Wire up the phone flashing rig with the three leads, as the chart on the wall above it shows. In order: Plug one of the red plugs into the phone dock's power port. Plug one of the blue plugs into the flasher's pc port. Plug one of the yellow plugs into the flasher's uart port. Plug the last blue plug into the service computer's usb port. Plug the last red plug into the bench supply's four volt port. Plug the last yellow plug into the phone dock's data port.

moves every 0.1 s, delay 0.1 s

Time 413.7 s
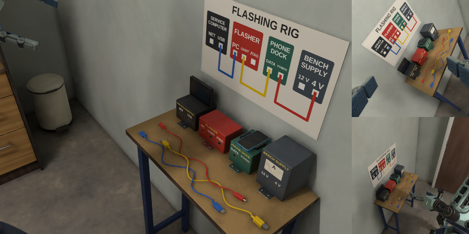C537 R421578451590543504486539409138e379506374

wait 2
R502502501500500501500
R505504503500500502500
R509507504500500503500
R512510505501500504500
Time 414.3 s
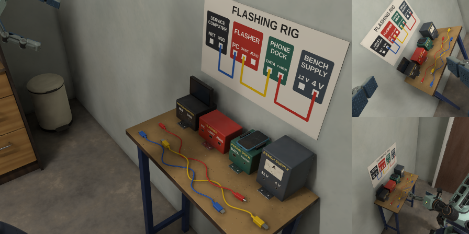C537 R423579452589545504485539409138e380506374

R515513506501501505500
R518515508501501506500
R523518510501500507500e506501505
R526520509502500508500e505501504
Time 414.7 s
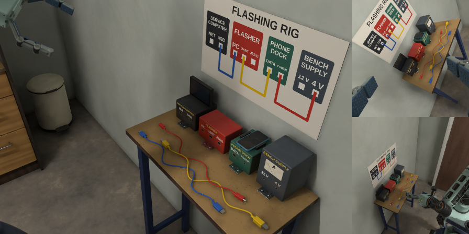C537 R430585454586551503480539410138e383506376

R527522509503500508500e507501505
R532525509503501509500e509502506
R534526509503500509500e510502506
R537526506504500509500e511502506
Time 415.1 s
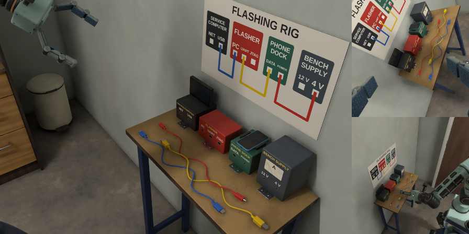C537 R443595458579562504474539412138e387507379

R540527504505501509500e512502507
R543528502506501509500e512503507
R545528500506500508500e513504507
R547526496506500507500e513504508
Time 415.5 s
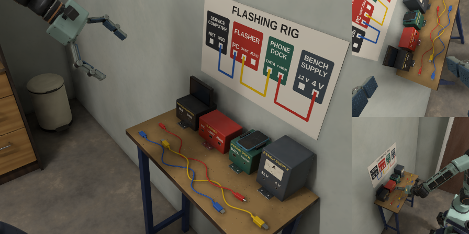C537 R461607459570571508467541415138e393508383

R549524492507501506500e513504508
R551523488507501505500e513505508
R552520483507501504500e513505508
R553517479507500502500e512505509
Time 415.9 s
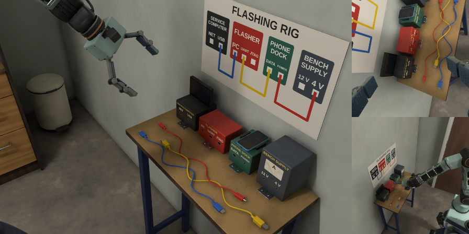C537 R483618455564576513462546420138e399511387

R553514474507500501500e512506509
R550511471506499500500e512506509
R547511468505498498500e512508512
R541513467503496498500e512510516
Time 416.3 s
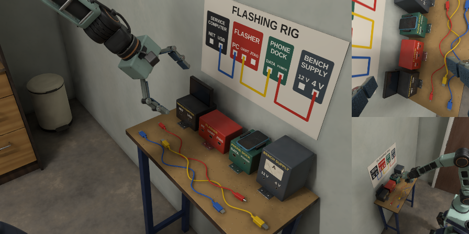C537 R505624443563575521462553424138e405513391

R533516469500494498500e511512521
R527519472496490497500e511516528
R519522476493487497500e510520533
R513523479491485497500e508523536
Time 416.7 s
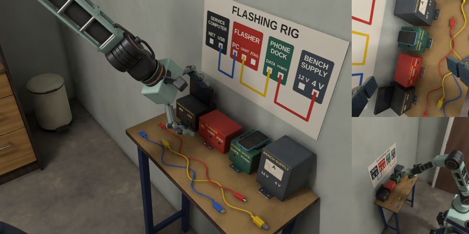C537 R518632430562574527473552419138e411519399

R508520482490483496500e506526537
R504516485489482496500e502528538
R502510488489482495500e499528536
R500504490489482495500e497528534
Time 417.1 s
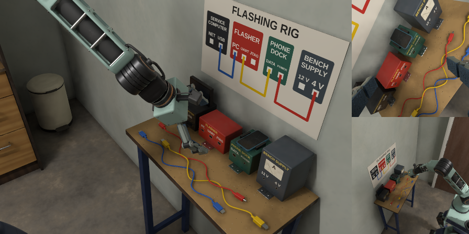C537 R521640422558576531502537407138e414533419

R499498492489483494500e494526531
R498494495490483494500e493526528
R497491499491484495500e492525525
R497489501491484495500e491524523
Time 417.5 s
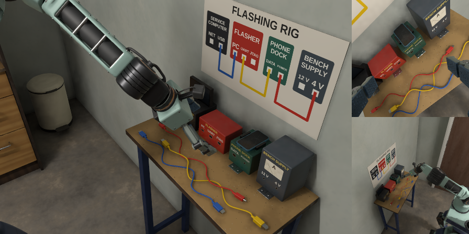C537 R520638420555576534526522406138e412541428

R496488504492486495500e490522520
R495488505493487495500e490519516
R494488505494488496500e491517514
R494489505495490496500e493515511
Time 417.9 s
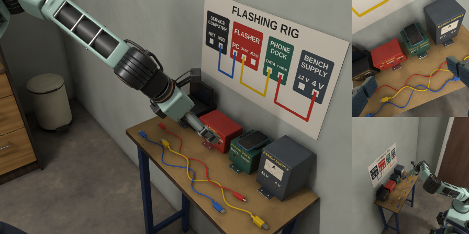C537 R518633421553576536547508412138e408551437

R495491505496492497500e493512509
R496493505497494498500e495509507
R498495503498495498500e498506504
R499497502499497499500e498503502
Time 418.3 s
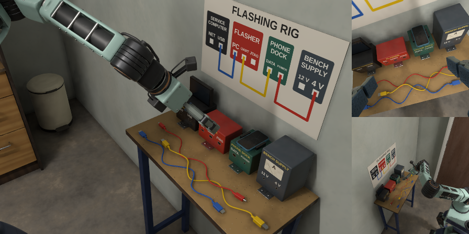C537 R516629424552577537557501418138e405556441

hold
R500500500500500500500
R500500500
hold
R499501501500499500460
R497504505500495500460
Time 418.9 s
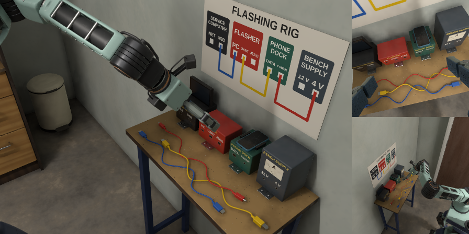C537 R515629424552577538559500419138e405557442

R495508511499490500460
R492514519499482500460
R489519525499476501460
R487521528499474501460e519510498
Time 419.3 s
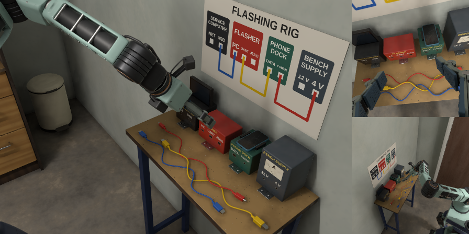C537 R513632429546577545571499429098e408558441

R486521529499473500460e519514499
R486521528499473500460e519514498
R487521527499474501469e519514497
R487521528499473501500e518516498
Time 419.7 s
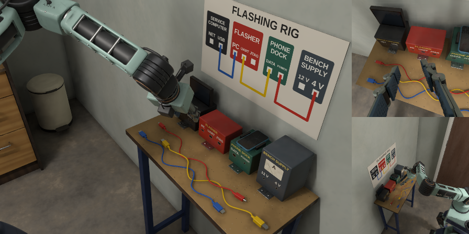C537 R508641441525578557593498463040e415563440

R486521528499473501500e517518498
R486521527499473500500e516519498
R486521527499473500500e515520498
R486521528499473500500e515522498
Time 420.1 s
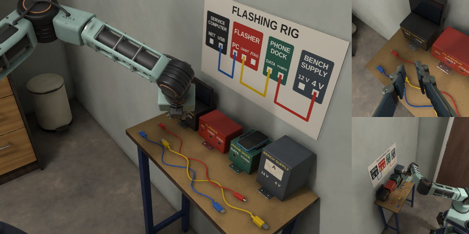C537 R502651453500580560600499502023e423570439

R487521527499475500500
R487523526500476501500
R489525523500479500500
R492525516500488500500
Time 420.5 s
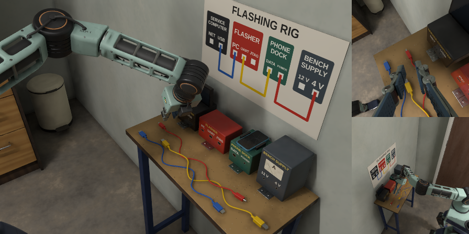C537 R496662467473581553589500545023e430583438

R495521511500495500500
R498512505
hold
hold
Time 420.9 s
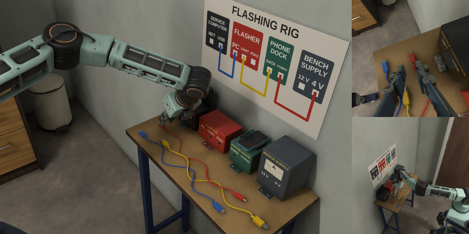C537 R494669471469581550585501552023e432587437

R500500500
R500501501
R498505508500497500500
R495511516500493500500
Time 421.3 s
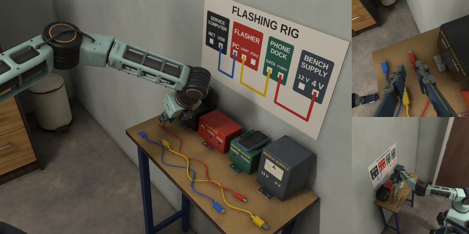C537 R494669471470581550586500552023e431587438

R493520519500493500500
R493524518501495500500
R495521511
R497514505
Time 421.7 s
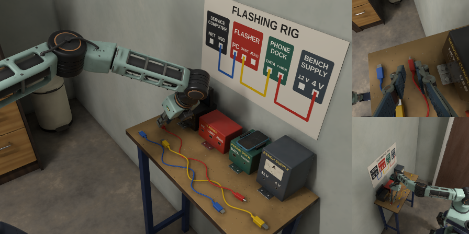C537 R491678479464581547580500560023e433594437

R499506502
hold
R500501500500500500477
hold
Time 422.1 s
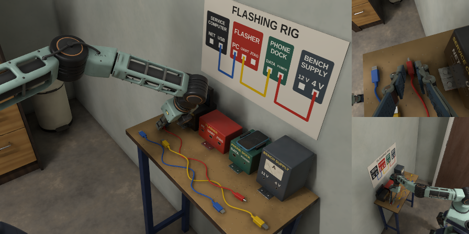C537 R491680479465581547580500560023e433595437

hold
hold
hold
hold
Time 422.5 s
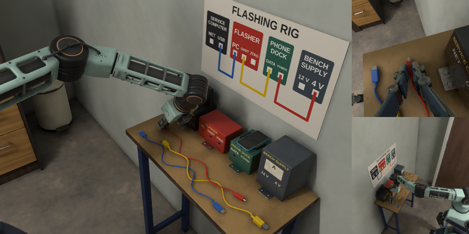C537 R491680479465581547580500560011e433595437

hold
hold
R501489499499501500500
R503477496499503500500e492488504
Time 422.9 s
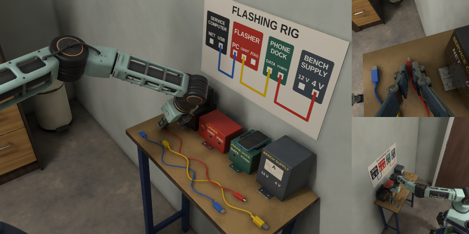C537 R491679479465581547581501559011e433594437

R508462490500507499500
R513456484500512500500
R519465477500518500500
R524483472499521500500
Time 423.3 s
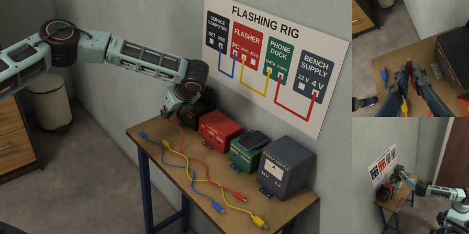C537 R495664474473581552588499547011e430585438

R528494468499524501500
R530498466499525501500e503494497
R530500465500526500500e502496498
R529501466500526499500e502495498
